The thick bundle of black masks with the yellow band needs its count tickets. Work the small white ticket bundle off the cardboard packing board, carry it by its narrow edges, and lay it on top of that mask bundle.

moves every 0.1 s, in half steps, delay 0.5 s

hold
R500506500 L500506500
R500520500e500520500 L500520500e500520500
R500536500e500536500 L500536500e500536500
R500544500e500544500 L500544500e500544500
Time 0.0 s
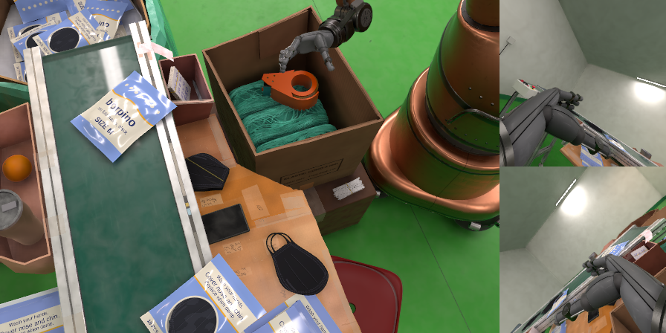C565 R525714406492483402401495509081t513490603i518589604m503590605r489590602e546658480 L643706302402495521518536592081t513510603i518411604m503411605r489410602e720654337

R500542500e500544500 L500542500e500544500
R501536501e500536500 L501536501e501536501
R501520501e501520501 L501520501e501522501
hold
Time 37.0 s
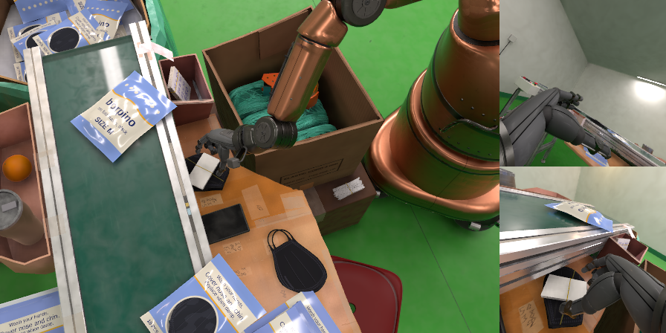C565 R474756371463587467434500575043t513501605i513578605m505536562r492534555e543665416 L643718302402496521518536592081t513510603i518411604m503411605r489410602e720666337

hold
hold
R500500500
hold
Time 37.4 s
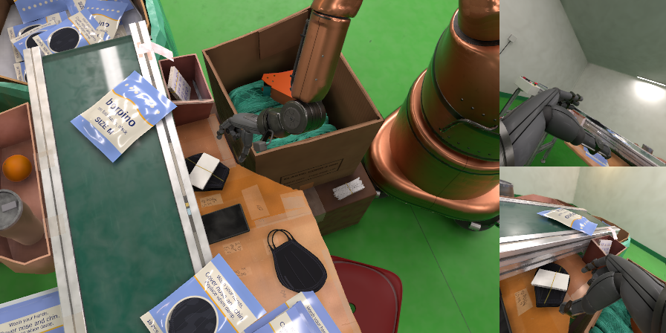C565 R486746375463586467434500575043t513501605i513578605m505536562r492534555e545652420 L643718302402495521518536592081t513510603i518411604m503411605r489410602e720666337

hold
hold
hold
hold
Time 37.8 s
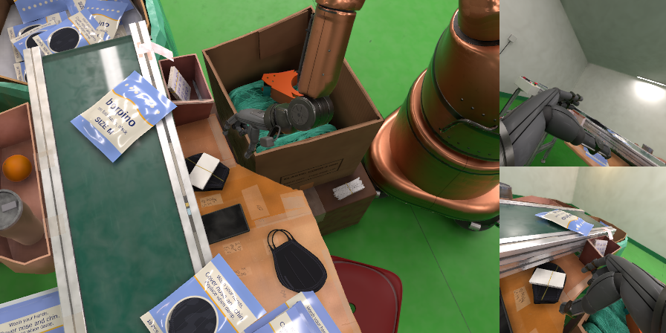C565 R488745375462586467434500575043t513501605i513578605m505536562r492534555e546651420 L643718302402496521518536592081t513510603i518411604m503411605r489410602e720666337

hold
hold
hold
hold
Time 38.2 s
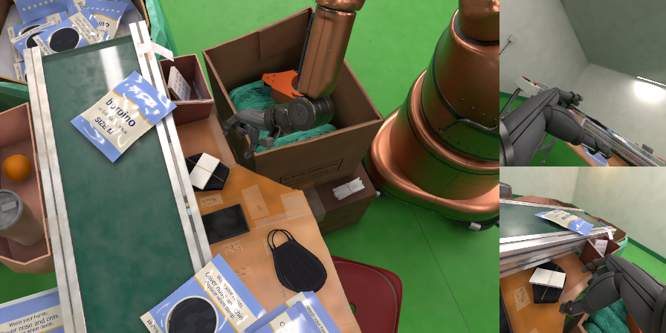C565 R488745375462586467434500575043t513501605i513578605m505536562r492534555e546651420 L643718302402496521518536592081t513510603i518411604m503411605r489410602e720666337

hold
hold
hold
hold
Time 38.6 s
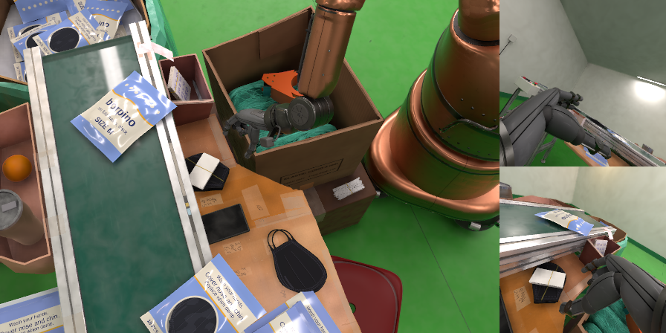C565 R488745375462586467434500575043t513501605i513578605m505536562r492534555e546651420 L643718302402496521518536592081t513510603i518411604m503411605r489410602e720666337

done
